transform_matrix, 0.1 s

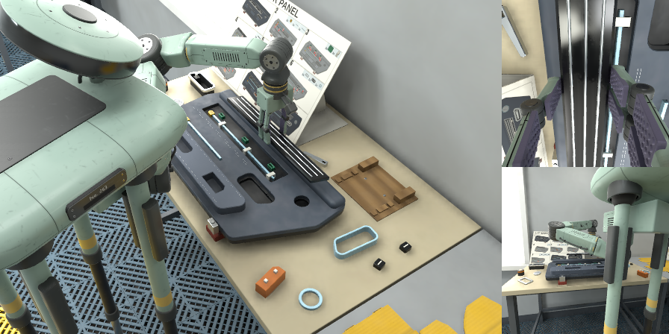R 607 -99 964, 1 -1 -100, -95 32 -1, 49. Base. Camera -319 -746 1903, 57 45 -69, 62 -79 0
matrix: -0.324 -0.946 0.006 0.607 -0.946 0.324 -0.006 -0.099 0.003 -0.008 -1.000 0.964; gripper: 0.049
base: 0.000 0.000 0.000

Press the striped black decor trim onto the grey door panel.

matrix: -0.322 -0.947 0.002 0.612 -0.947 0.322 -0.001 -0.039 0.001 -0.003 -1.000 0.964; gripper: 0.039
